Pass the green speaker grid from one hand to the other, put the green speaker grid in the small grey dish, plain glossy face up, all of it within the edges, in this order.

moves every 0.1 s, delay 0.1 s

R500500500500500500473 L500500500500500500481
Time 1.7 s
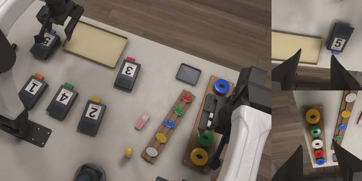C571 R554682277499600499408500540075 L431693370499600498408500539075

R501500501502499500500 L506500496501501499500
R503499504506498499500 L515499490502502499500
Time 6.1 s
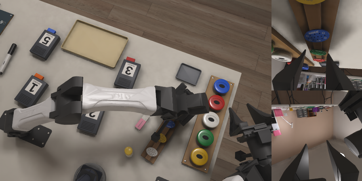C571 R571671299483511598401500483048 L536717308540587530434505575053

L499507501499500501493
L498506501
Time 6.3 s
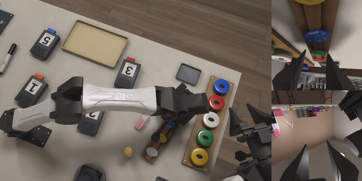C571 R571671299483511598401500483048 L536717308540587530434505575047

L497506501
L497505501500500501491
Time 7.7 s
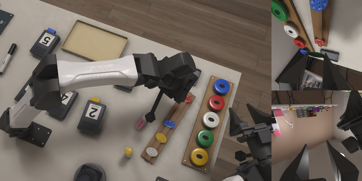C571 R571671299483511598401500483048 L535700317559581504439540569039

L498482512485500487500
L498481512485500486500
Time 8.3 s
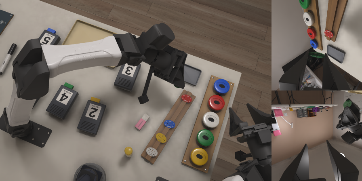C571 R571671299483511598402500483048 L534691324578561482454573551039

R475500523501490500500 L498483513486500486500
R470501528500487501500 L497483513485500486500
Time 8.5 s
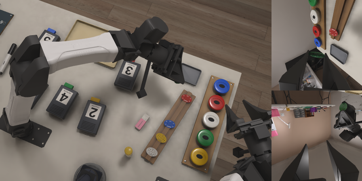C571 R567670302478511597403500478048 L534689327583551477461582543039

R467500531500486501500 L497484512485500486500
R466499534500486500500 L498483512486500486500
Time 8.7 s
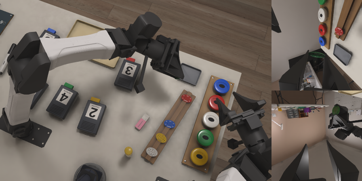C571 R561670308468510594405500468048 L533686329587541472469589534039

R465497536500486499500 L498483513486500486500
R466497536500486499500 L498485513485501487500
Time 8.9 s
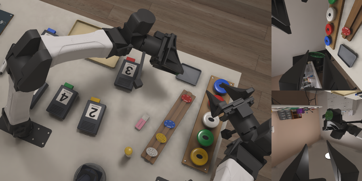C571 R554671315459510591409499459048 L533683332590530469478594525039

R467498535501487500500 L497490513485501488500
R468501532501488500500 L497493514485501488500
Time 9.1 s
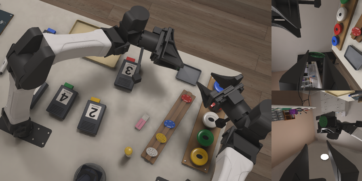C571 R547670322450511586413500450048 L533678334592517466487598515039

R473501528500491500500 L496493515484501488500
R481501523500494499500 L496493515485501489500
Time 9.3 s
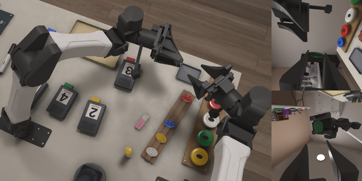C571 R540671329443510581418499443048 L532676338593503464498600502039

R488500517 L495493512487501490500
R492500511 L495494509490501492500
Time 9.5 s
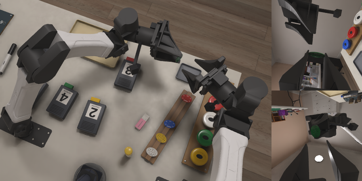C571 R538671332441511580420500441048 L532674340593495464504600495039

L496497507494501495500
R499499504 L497499505496501497500
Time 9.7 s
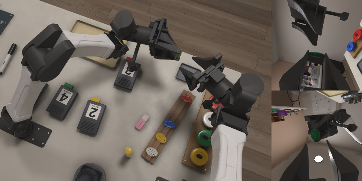C571 R536671333441511580420500440048 L531673342593488465509599488039

hold
hold
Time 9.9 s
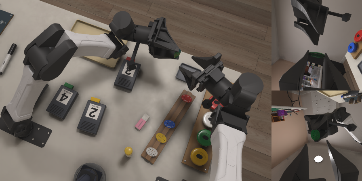C571 R536671334441511580420500440048 L531672343593485465510598486039

hold
R497500506499499501494
R495501511498499503500
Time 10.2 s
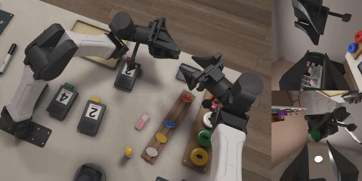C571 R536671334441511580420500440048 L531672342592485465510598486039

R492502517498499503500
R490502520498499503500
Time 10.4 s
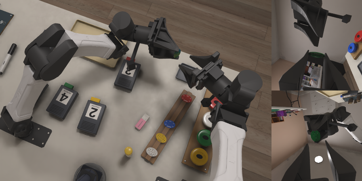C571 R535671335440511579420498440042 L531672342592485465510598486039

R489502518499499502500
R491501514
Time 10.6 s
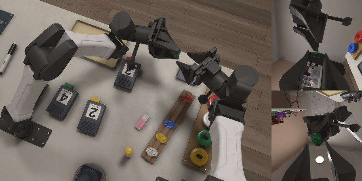C571 R533672339439511578421495439042 L531672342592485465510598486039

R493501510
R496500507
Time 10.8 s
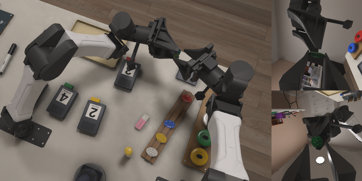C571 R531673342438511578421494439042 L531672342592485465510598486039

hold
hold
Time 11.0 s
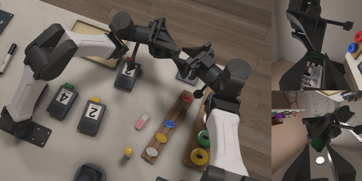C571 R531673343438511578421494439042 L531672342592485465510598486039

hold
R499499502500500500494
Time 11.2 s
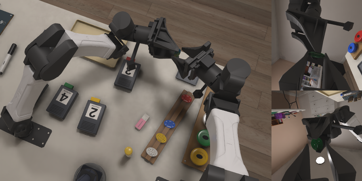C571 R531673343438511578421494439042 L531672342592485465510598486039

R498499501500500500483
hold
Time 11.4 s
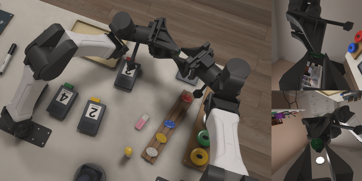C571 R530673343438511578422494438027 L531672342592485465510598486039

R500500501500500500496
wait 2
L499501501500500500517
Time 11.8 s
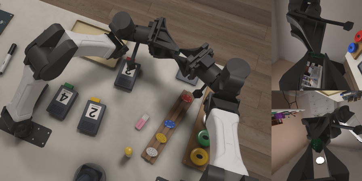C571 R530673343438511578421494438027 L531672343592485465510598486039

hold
hold
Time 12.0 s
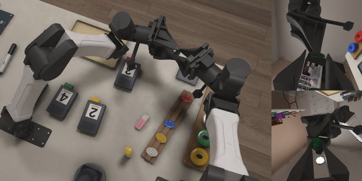C571 R530673343438511578422494438027 L531672343593485465510598486056

hold
R502500499 L495502502
R506501496499500499500 L486503506
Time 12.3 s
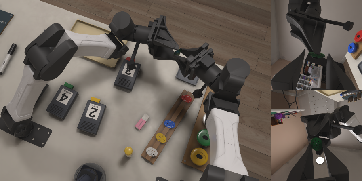C571 R530673343438511578421494438027 L531672343593485465510598486056

R508504495496500496500 L478503516501497500500
R511507495492500493500 L474500529503492500500
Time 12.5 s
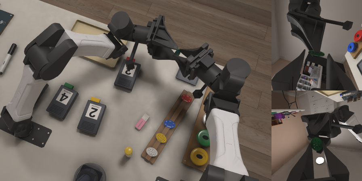C571 R531674342438513578421494438027 L528674344593486465510598486056

R511508497490500490500 L475496539505488500500
R512510500487500488500 L479493545507485500500
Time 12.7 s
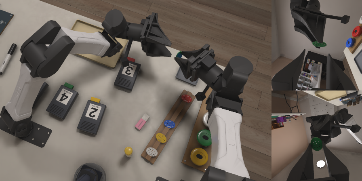C571 R533676341439519577421493439027 L524675349594487470510599487056

R513514502485500487500 L484493550507483501500
R513517503484500487500 L488495552506482501500
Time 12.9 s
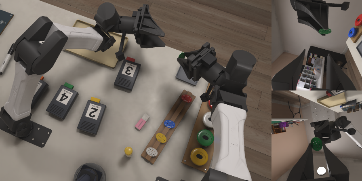C571 R535677341440530575421495439027 L520674358597488478511599493056

R510518502483500487500 L490495551506483501500
R508517503483499486500 L491491546506485500500
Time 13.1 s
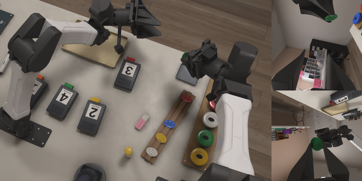C571 R538680341444543571420495440027 L518674368599490490510599498056

R508516503484499486500 L492491537505488500500
R509516503484499486500 L494494526503491500500
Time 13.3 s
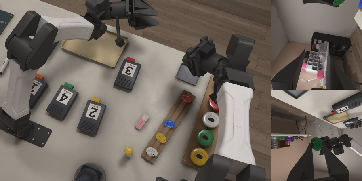C571 R540684342448556565420495440027 L516673377600490500510600503056

R510517503484500487500 L496497516502494501500
R510518505484500487500
